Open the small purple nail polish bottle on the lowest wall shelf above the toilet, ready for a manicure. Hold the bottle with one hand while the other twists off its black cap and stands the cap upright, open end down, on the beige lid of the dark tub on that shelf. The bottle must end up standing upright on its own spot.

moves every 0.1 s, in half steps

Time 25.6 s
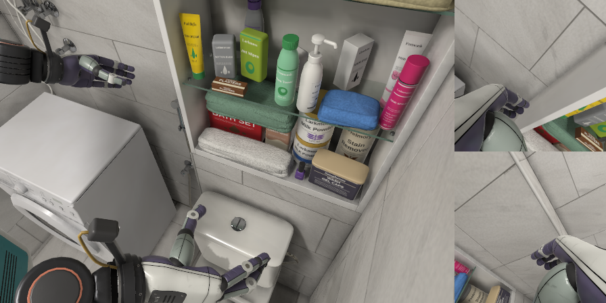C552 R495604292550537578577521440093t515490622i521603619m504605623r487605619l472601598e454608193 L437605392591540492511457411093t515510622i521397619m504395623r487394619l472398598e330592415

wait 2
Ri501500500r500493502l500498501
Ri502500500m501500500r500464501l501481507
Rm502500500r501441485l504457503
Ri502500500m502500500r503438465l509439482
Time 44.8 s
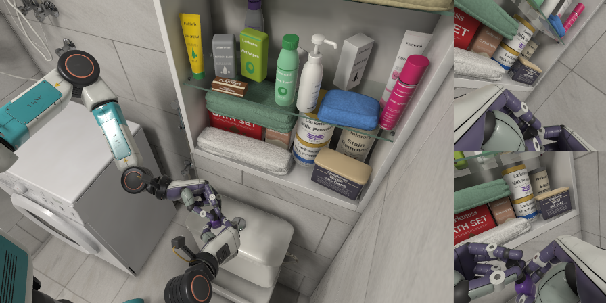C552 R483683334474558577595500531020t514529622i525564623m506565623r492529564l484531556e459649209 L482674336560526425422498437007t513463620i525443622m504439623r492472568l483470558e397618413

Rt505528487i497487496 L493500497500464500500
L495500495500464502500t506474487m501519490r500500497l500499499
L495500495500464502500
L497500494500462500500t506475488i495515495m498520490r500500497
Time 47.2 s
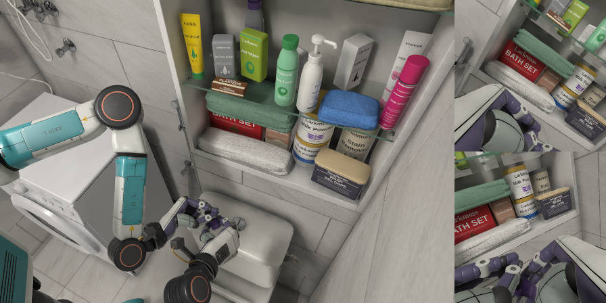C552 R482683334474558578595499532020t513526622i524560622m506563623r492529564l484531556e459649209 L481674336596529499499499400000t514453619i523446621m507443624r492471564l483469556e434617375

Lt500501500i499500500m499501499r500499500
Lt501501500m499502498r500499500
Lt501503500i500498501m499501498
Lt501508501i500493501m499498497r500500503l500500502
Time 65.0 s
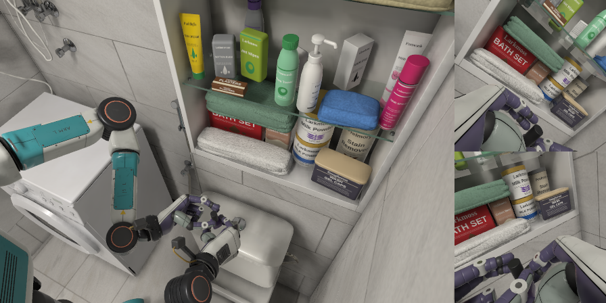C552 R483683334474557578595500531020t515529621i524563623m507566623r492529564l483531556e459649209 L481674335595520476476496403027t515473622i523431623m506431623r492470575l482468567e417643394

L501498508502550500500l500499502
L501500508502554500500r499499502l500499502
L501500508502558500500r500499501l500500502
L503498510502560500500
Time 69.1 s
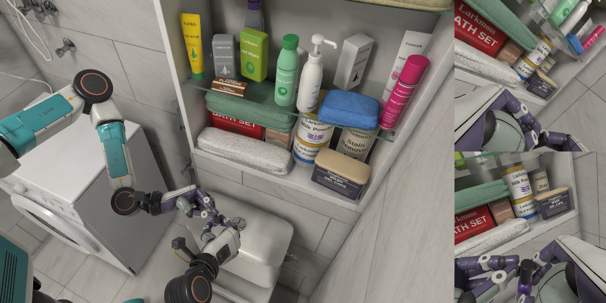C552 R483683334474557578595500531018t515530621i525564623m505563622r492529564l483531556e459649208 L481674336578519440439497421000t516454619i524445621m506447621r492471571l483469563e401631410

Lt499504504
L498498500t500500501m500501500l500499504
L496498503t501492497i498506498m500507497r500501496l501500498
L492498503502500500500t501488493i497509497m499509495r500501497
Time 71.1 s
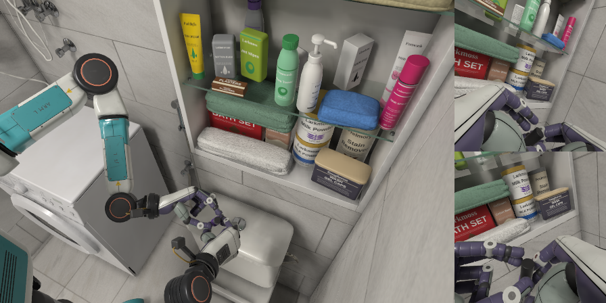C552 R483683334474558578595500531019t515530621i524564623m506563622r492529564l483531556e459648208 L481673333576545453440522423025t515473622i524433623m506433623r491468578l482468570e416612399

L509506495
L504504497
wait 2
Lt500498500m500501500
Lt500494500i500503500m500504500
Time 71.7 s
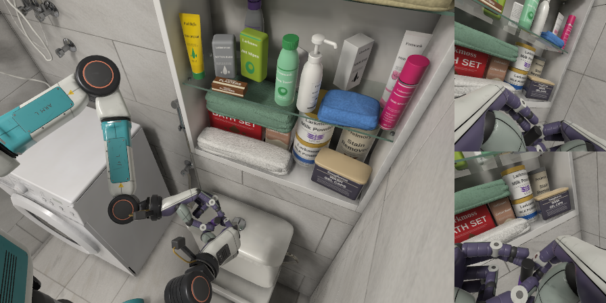C552 R483683334474558578595500531019t515530621i524564623m506563622r492529564l483531556e459648208 L482674332576545453440522423025t515473622i523433623m506433623r491468578l482468570e417612399

Lm500504500
Lt500495500i500504500m500504500
Lt500495500i500504500m500504500
Lt500496500i500504500m500505500
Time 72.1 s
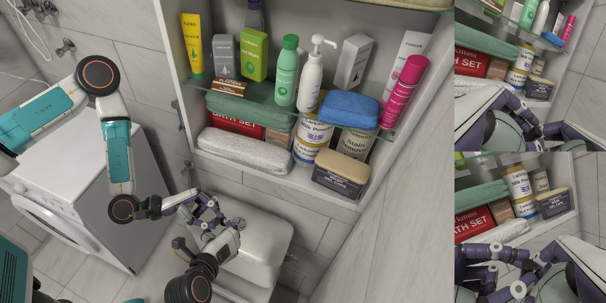C552 R483683334474558578595500531019t515530621i524564623m506563622r492529564l483531556e459648208 L482674332576545453440522423015t515466622i524436623m506437623r491468578l482468570e417612399

Lt500496500i500502500m501500500
Lt500495498m500502499
Lt501490495i499504499m500505497r500501496l501501498
Lt502485493i499507498m499508496l502501496
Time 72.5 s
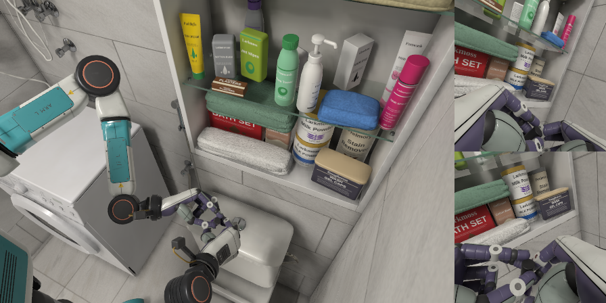C552 R483683334474558578595500531019t515530621i524564623m506563622r492529564l483531556e459648208 L482674332576545453440522423012t515465622i524437623m506438623r491469578l482468570e417612399

Lr500501496
Li499508498r500501496l502500496
Lt501487495r500501496l501500496
Lr500501496
Lr500501496l501501496
Lm500507498r500501496l501500496
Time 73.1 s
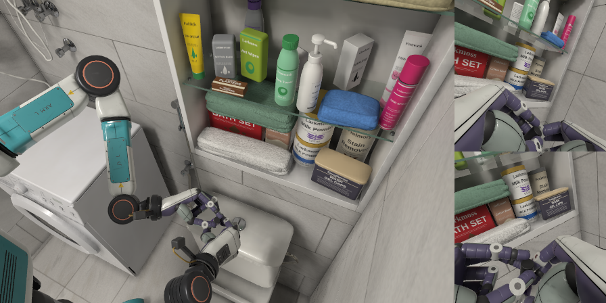C552 R483683334474558578595500531019t515530621i524564623m506563622r492529564l483531556e459648208 L482674332576545453440522423011t515464621i524438623m506438622r492470571l483469562e417612398

L498498502493502497500
L497498505487502496500r500501496l500500497
L496500511477500493500r500500496l500500498
Ri497485496m500498500 L494500513470500490500
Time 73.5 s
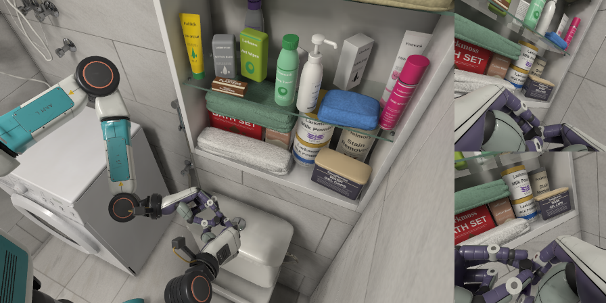C552 R483683334474558578595500531019t516530621i524564623m506563622r492529564l483531556e459648208 L482674333577537448440516422011t515464621i524438623m506438623r492471567l483469558e414615401

R500500500 L494502513468500489500r500500496
L494502513468500489500
Rt502522492i497483495m500497499 L496502513468500489500
Rt503525490i497482494m500496499 L496502513472500490500
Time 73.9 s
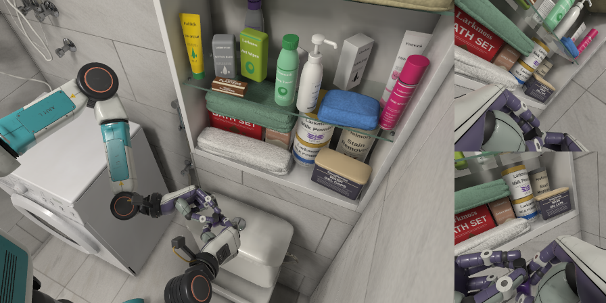C552 R483683334474558578595500531019t516530621i524564623m506563622r492529564l483531556e459648209 L481673336579518442440502420011t515465622i524438623m506439623r492472565l483469556e409623405

Rt503527489i497480494m500494499 L495502509483500494500
Rt503528488m501495499
hold
Lt503485495i499506499m499508497
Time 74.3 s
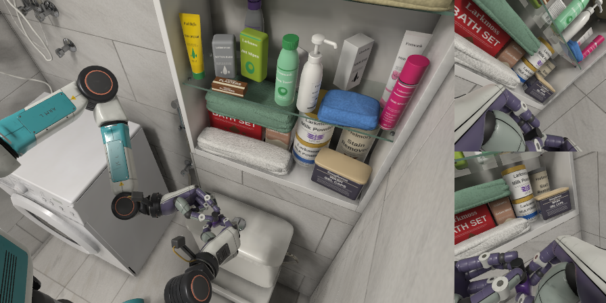C552 R483683334474558577595500531018t516529622i524564623m506562622r492529564l483531556e459648209 L481674336579511440440497420011t514465622i524439622m506439623r492472565l483469556e408625406

R500498498
L499498506
L497500508
L496500511
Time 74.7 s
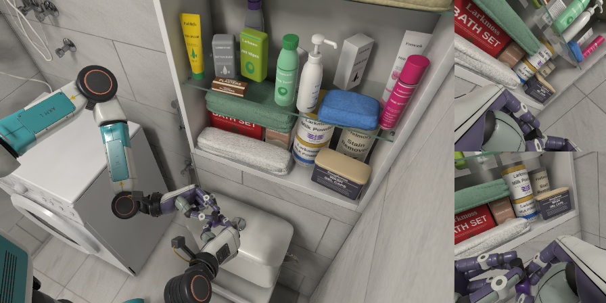C552 R483683334474558577595500531018t516530622i524564623m506562622r492529564l483531556e459648209 L480674337579511440440497420011t515466622i523440622m506440623r492472565l483469556e407625407

L496502511t503487495i499504499m500505498
Rt502528488m500496500 Lt501495498i500501499m500502499r500500499
Lt499500500i500499500m500499500r500500501l500500501
L499500504t499500500r499500500l500500499
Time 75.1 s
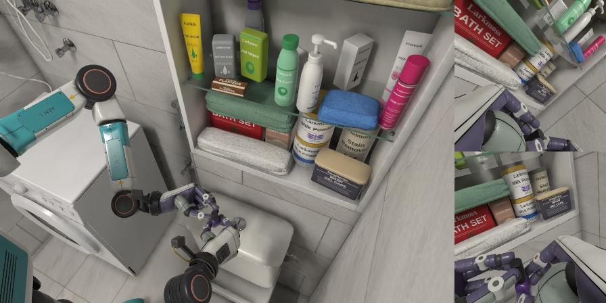C552 R483683334475558577595500531018t515530622i524564623m506563623r492529564l483531556e459648209 L480674338579511440440497420010t515466622i523440622m506440622r492472565l483469556e406625408

Rt503527488m500494498 Lt499502500i500498500m500497500r500500499l501500500
Lt500502500i500498500r500500499l501500500
Rt506523490i497481494m499494497 Lt500503500i500497500m500496500l500500501
Rt507517494i498485496m500498499 Lt500507500i500494501m500493501r500500503l500500505
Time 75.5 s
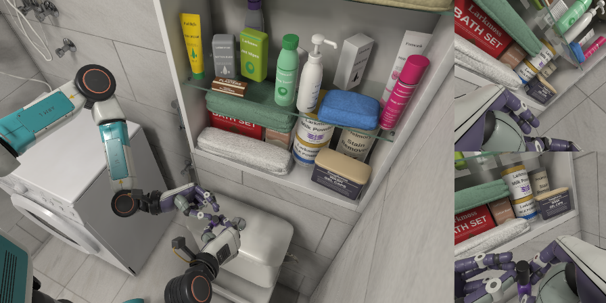C552 R483683334474558578595500531017t511531621i524564623m506563623r492529564l483531556e459648209 L480674338580511440440497420016t514468622i523437623m506437622r492472565l483469556e406625408

Lt500507500i500493501m500493501r500499506l499500505
Li500495500l499499509
Rt506518493i497484495 Ll500500505
Lr500499504l500499505
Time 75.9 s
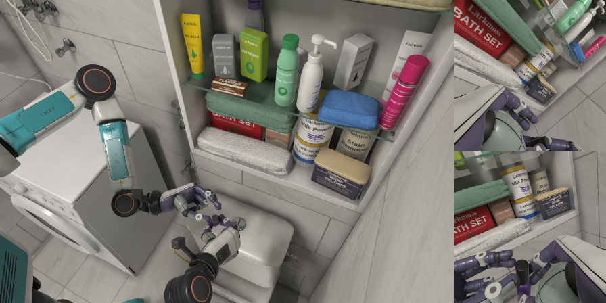C552 R483683334474558578595500531018t513531621i524565623m507563623r492529564l483531556e459648209 L480674338580511441440497420029t514474622i523431623m506430623r492471571l482469564e406625408

Rt506520492i497483495 Lt501500500
Lr499499503
Ri497481495m500498499 Lr499499503l500499502
Rt505521492 Lr499499503l500499502
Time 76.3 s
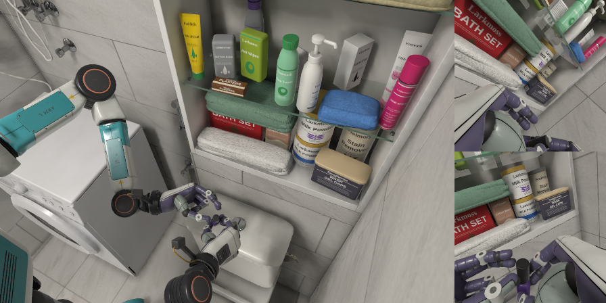C552 R483683334474558578595500531018t515531621i524565623m507563622r492529564l483531556e459648209 L480674338580511441440497420029t515475622i523431623m506430623r491470575l482468566e406625408

Rt505523491i497478494m499495499 Lr500499503l500499502
Rt505523491m499493499 Lt500498500m500502500l500500504
L500496498507502503500t500497499
Rt505526490i497480494m500496499 L497494496517506508500t500492498i500502500m500504499r500500498l500500501
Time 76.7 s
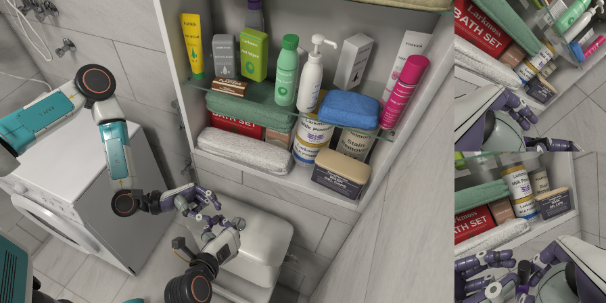C552 R483683334474558578595500531015t514531622i524562623m506560622r492529564l483531556e459648209 L480674338579513440440498420027t515473622i523431623m506432623r491469578l482468570e406624408

Rt506527488 L497492496524508511500t500499500i500501500m501501500r500500499l500500501
Rt507528488m500498499 L497490494526510512500t500497499m500502499
Rt508529487i496480493 L499490494526510512500t500503501m500499500e505450495
L499492492526510512500m500499500e508448489
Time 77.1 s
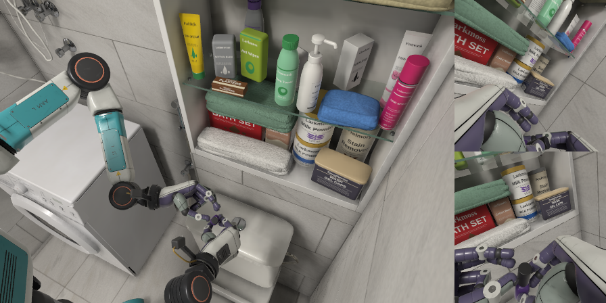C552 R483683334474558578595500531014t513531622i525562623m506559622r492529564l483531556e459648209 L479673337573531439434507425022t515470621i523432623m506434622r491469578l482468570e406615408

Rt509530486i495479493 L499494492524508513500
Rt509527487i493476492 L501494492520508509500
L503496492515506506500
L503500493513504506500
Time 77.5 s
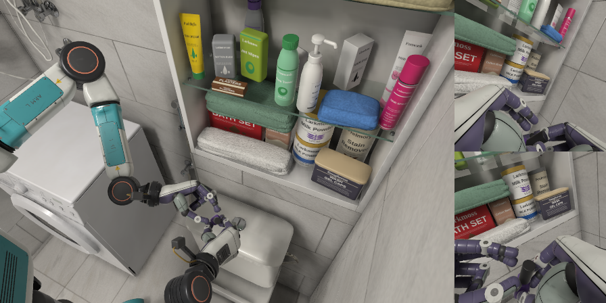C552 R483683334474558578595500531015t516532622i521566623m505558622r492529564l483531556e459649208 L479672336567545441429514431025t515472622i523432623m506433623r491469578l482468570e408607405

Rt506525489i500478494m501502501 L505502493
Rt501520492i502480495m501505502 L507504493502502502500
Rt499520492m501506502 L507506493
Rm500504501 L505506495
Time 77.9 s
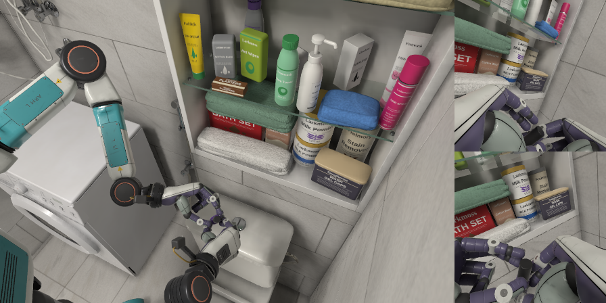C552 R483683334474558578595500531017t516531622i523565623m506561623r492529564l483531556e459649208 L481674334565549442428515432025t515472622i523432623m506432623r491469578l482468570e410605403

Ri498483495m499492495
L500500498
Rt506522491i498482495m500492496 L500498498
Rt506522491i497480494m500498500 L500498500
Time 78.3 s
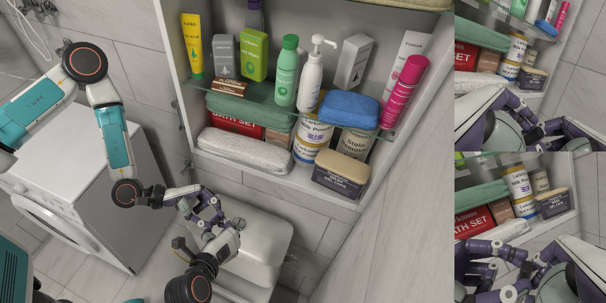C552 R483683334474558578595500531013t514531622i524565623m505555619r492529564l483531556e459649208 L481674334565549441428514432025t515472622i523432623m506432623r491469578l482468570e411606403

Rt506523491i497479494m501501501 Lt500498500m500501500
Rt505524490i496477493m500500501 L504502499501508504500t500499500m500500501
Rt505525490 L508504499499518510500t500494499i500502500m500502500r500501499l501500500
Rt506525489i495476493 L504502499499514508500t500499500i501500500m500501500r500501500
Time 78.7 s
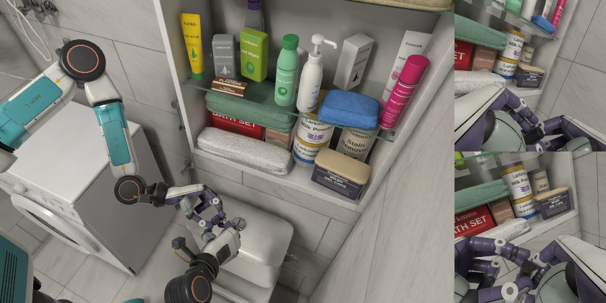C552 R483683334475558578595500531013t514532622i526565623m506555620r492529564l483531556e459649208 L482675334559551438423512437022t515470622i523432623m506434623r491469578l482468570e409604404

Rt507528487i495475492m500498499 Li500501500r500501500
Rm500497499 L500502498t500502500i500502500r500499500l500499501
Rt508529487i495477493m500498499 Lt500499500i500501500m500501500r500499500
Rt509528487 Lt500499500i500503500m500504501
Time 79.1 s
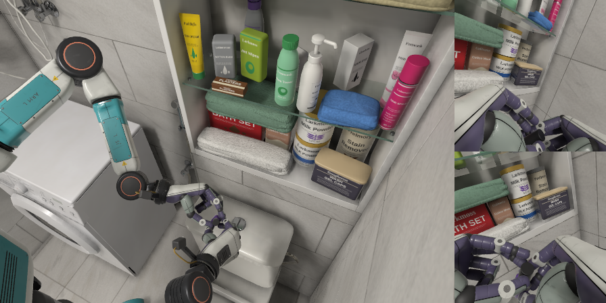C552 R483683334474558578595500531011t512533621i528564623m506554620r492529564l483531556e459649208 L482675334558551436422511438021t515471622i524434623m506435622r491468579l482468570e408603404

Ri492477493 Lt501500500i500504500m500503501
Lt500501500m500504500
Rt509529486m500501501 Li500504500m500506500
Li500504499
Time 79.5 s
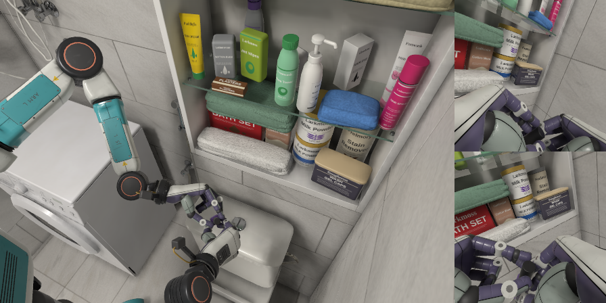C552 R483683334474557578595500531012t516531622i521565623m505553619r492529564l483531556e459649208 L482675334558551436422511438018t515470622i524438623m507438623r491468579l482467571e408603404

Li500505499m500506500
Lm500501499
Li500501500
Rt504531485i499477493m501502501 Lt500496499i500497500m499505498r500501499
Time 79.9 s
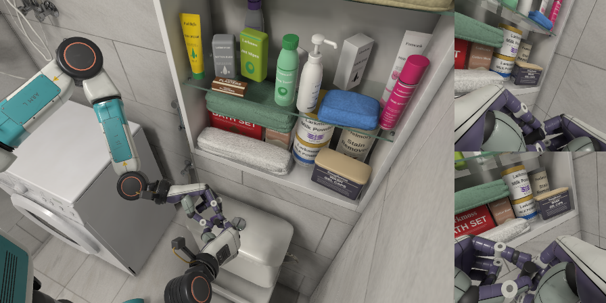C552 R483683334474557578595500531013t517531622i521565623m505553620r492529564l483531556e459649208 L482675334558551436422511438015t515471622i524441622m507439623r491468579l482467571e408603404

Lt501490497i499500500m499508497r500501496l501501498
Lt501485495i499504499m499511496l501501496
Lt501485495i499506499m499511496r500501496l502501496
Lt501493498i500502499m499510497r500501496l502501496
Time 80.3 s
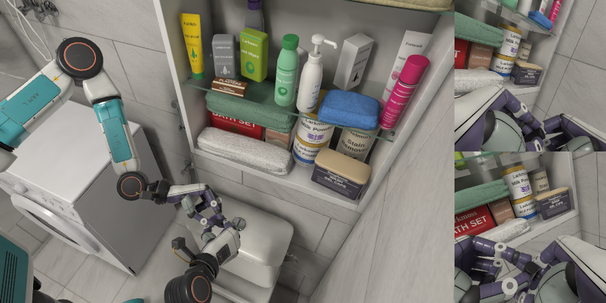C552 R483683334474557578595500531013t516531622i522565623m506554620r492529564l483531556e459649208 L482675334557551436422511438009t515465620i523442622m507441623r492469575l482468567e408603404

Rt504524490i499481495m500505502 Lt500497499i500499500m499509497r500501496l501501496
Rt504525489 Lr500501496
Rt504528487i499478493m500503501 Lr500501496l500500499
Rt506531486i498477493m500497499 Li500501500m500506498
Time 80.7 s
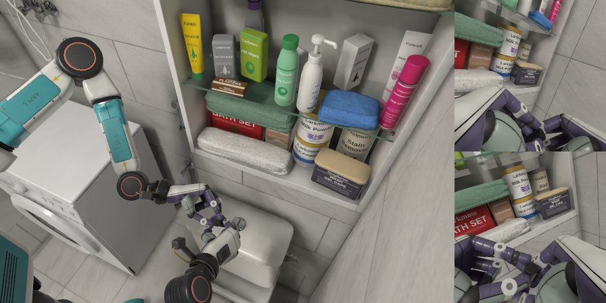C552 R483683334474557578595500531015t513531622i523565623m506558621r492529564l483531556e459649208 L482675334557551436422511439011t515467621i523441622m506442624r492470572l483469563e408603404

Rt507529487i497478493m499490495 Lt501498500i500501500m500502499r500499500
L496498501t500499500i500501500m500499500r500499502
Ri495477492m500495497 L491492507498500500500t501500500i500499500m500498500
R500500500t509528486i496476492m500498499 L485488518t500501500i500498501r500500501
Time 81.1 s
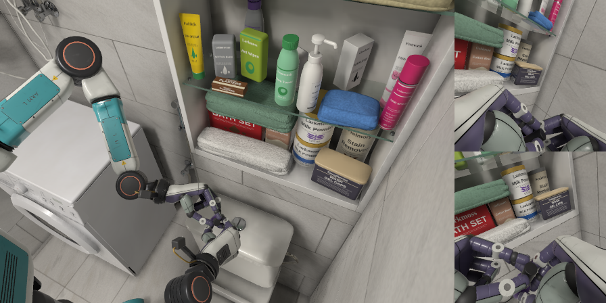C552 R483683334474557578595500531011t513532622i524565623m505553619r492529564l483531556e459649208 L482674334557551436422510439011t515467621i523442622m506440624r492470573l483469563e407603405

R507510503494504499500t508522491i496479494m501503502 L475484534492500497500t500502500m500499500
R513520506487508496500t507520492m500504502 L465478548483498494500t500504500i500495501m500495500r500500501l500500502
R522534513479512495500 L458480557477498493500t500508501i500491501m500491500r500499503l500500504
R533548515473516494500i496479494m500501500 L458482559475498492500i501491501m500492499l499499506
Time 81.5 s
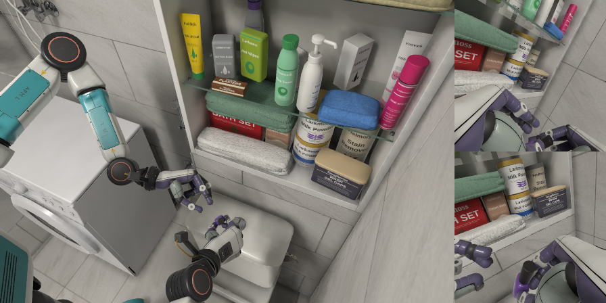C552 R486688336480565573596501526013t514532622i524565623m506556620r492529564l483531556e461650213 L474670344560542432423506437020t515471621i523436623m507435624r492470574l483469565e391606415

R537558515471518494500t506522491m500499499 L462484556475498492500t500504500r499499503e388552547
R537560515471518494500t507524490i497479494m500497499 L467486547477498493500l500498504e390556538
R535564515469518494500t507527488i497477493m500496499 L478492530485500496500t500499500r500500501l500499502e432536518
R535568517469518496500t507529486i497475492m500496498 L492498511496500499500e475514506
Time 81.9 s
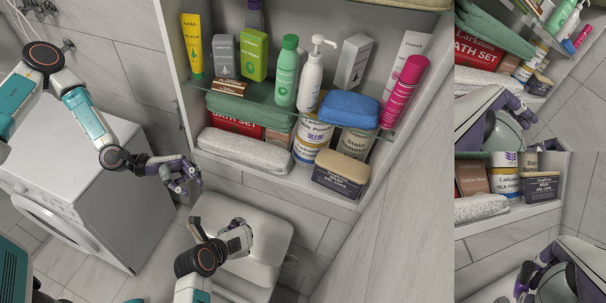C552 R495702339492580559599501513013t515532622i523565623m505554620r492529564l483531556e464652226 L468667353562528427424499435029t515475621i524430624m507431623r491468578l482468570e371616422

R537572517469518498500t506529486m500498499
R537572517469518498500
R535572517469518498500i494475492m500501501
R535570515469518498500
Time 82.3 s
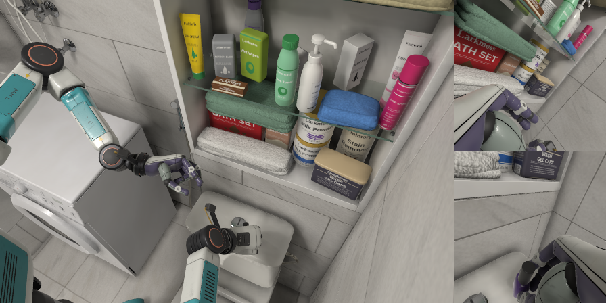C552 R504718342499592540600502499010t514533621i527565623m505553619r492529564l483531556e465655244 L468667354562528427424499435028t515474622i524430624m507431623r492468578l482468570e370616422

R530558512475514498500
R522542509482510499500
R508522503490506499500
R502506500t509528486i494474491
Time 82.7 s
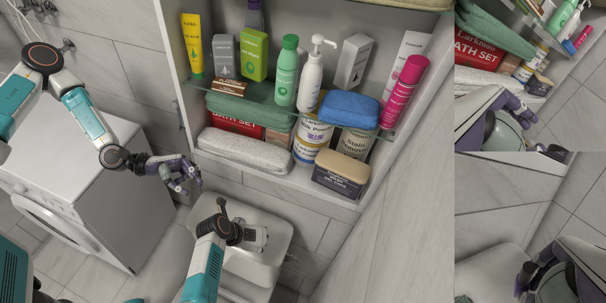C552 R508729343502597526600501491011t514533621i526565623m505553619r492529564l483531556e463658256 L468667354562528427424499435028t515474622i524430624m507431623r492468578l482468570e370616422

hold
Rt510527487i492476492m500495497
Rt511526487i488475491
Rt512526487i488473490m500498498
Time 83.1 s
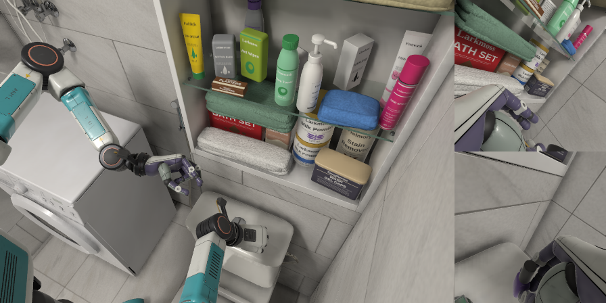C552 R509729343502597526600500491010t517534621i522567623m505550618r492529564l483531556e463658256 L468667354562528427424499435028t515474622i524430624m507431623r492468578l482468570e370616422

R500500498500504500500t507527487i498473492m500503502
R499508496502512502500t500526488i504476493m500501500
R497514492505520505500
R494518489507526507500
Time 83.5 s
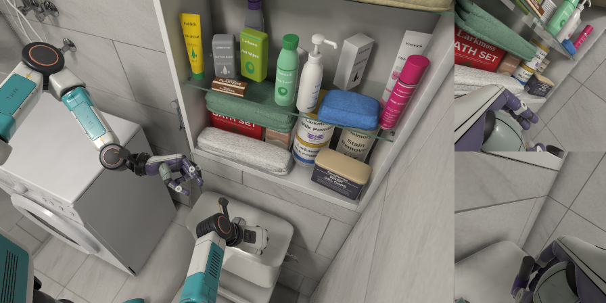C552 R509731342502596527598502482010t520533621i523567623m505550617r492529564l483531556e462659257 L468667354562528427424499435028t515474622i524430624m507431623r492468578l482468570e370616422

R494520487507530507500 L498496498
R498522488507530507500i496474492 L500498500
R499520490505526505500
R497518492503520504500e494506511 L500500502
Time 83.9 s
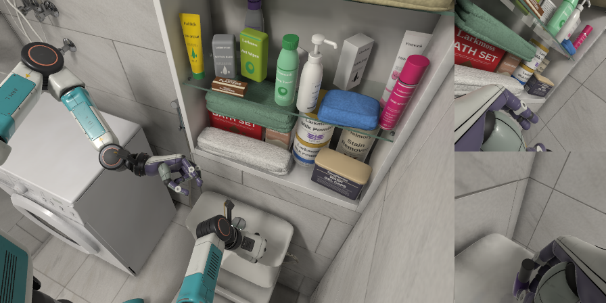C552 R508735340504595531592509462009t516534621i526567623m505550617r492529564l483531556e459663259 L468667354562528427424499435028t515474622i524430624m507431623r492468578l482468570e370616422

R497514494505514503500e499498510
R499514494502510502500e501496506
R499512494500506502500e501498504
R498510498
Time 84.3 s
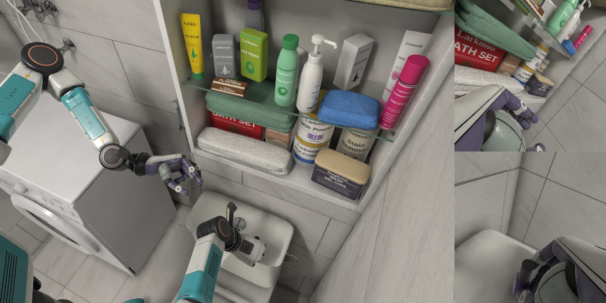C552 R508739339505594533588511454009t515534621i526567623m505550617r492529564l483531556e459663261 L468667354562528427424499435028t515474622i524430624m507431623r492468578l482468570e370616422

R498508500
R498508500
R500508498i494473491m500502501
hold
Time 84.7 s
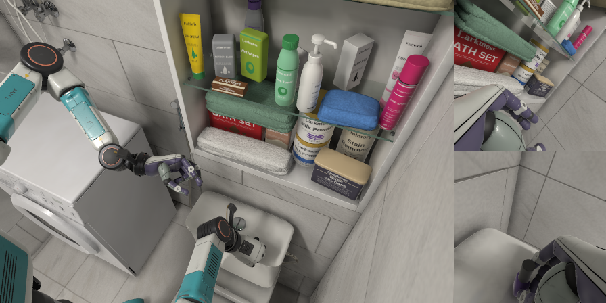C552 R507740339505594533588511454009t515534621i528566623m505550617r492529564l483531556e459663261 L468667354562528427424500435028t515474622i524430624m507431623r492468578l482468570e370616422

R500508498500500500500
Rt510525489i488474492m500498500
hold
Rt506514495i491485497m500499500r500500499
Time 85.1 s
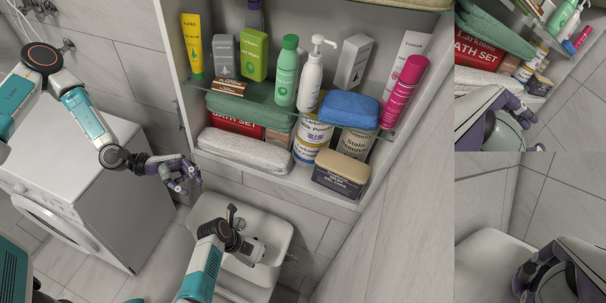C552 R508740339505594533588511454007t514534621i530564623m505550617r492529564l483531556e459663261 L468667354562528427424499435028t515474622i524430624m507431623r492468578l482468570e370616422

R498502498t501502499i502497499m500502500r500500499
Rt500501499i504500500r499500500
Rt500501499m500503500r499500500
Rt500501499i501501500r500500499
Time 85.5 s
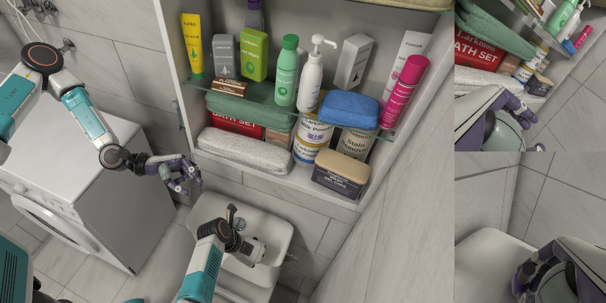C552 R507740339505594533588511454011t513533621i533565623m505552617r492529565l483531556e459663261 L468667354562528427424499435028t515474622i524430624m507431623r492468578l482468570e370616422

R500500500t500500499i500501500m500502500r500500499
Rt500496499i498504500m500505501r500500501l500500501
Rt501492501i493504501m500513504r500501505l500501505
Rt502488501i493505500m501518504r500501506l500500505
Rt501488502i494511500m501519504l500501509
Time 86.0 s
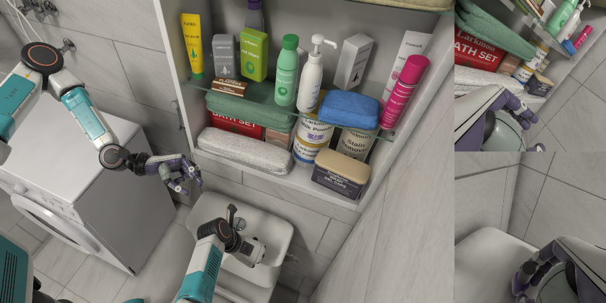C552 R508740339505594533588511454026t514526621i528570624m506564621r492529569l483531560e459663261 L468667354562528427424499435028t515474622i524430624m507431623r492468578l482468570e370616422

Rt501489501i498511499m501517502r500500506l500500505
Ri498509499r500500505l500501508
Rt500497500i499502499r500500504
Rt500502500i499505500m500499501r499502504l500501505 L500498498500498500500
